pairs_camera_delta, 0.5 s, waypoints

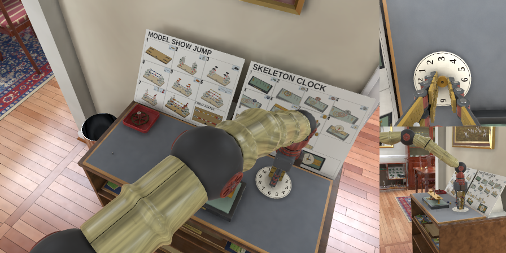R 283 173 967, 0 63 77, -46 69 -57, 19. Base. Camera 895, 1 -64 -77

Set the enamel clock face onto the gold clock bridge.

position x=-49 y=-48 z=-62 rotation rx=-0.1 ry=-0.2 rz=+0.2 grip=-10 | base forward=+0 left=+0 turn_left=+0.0
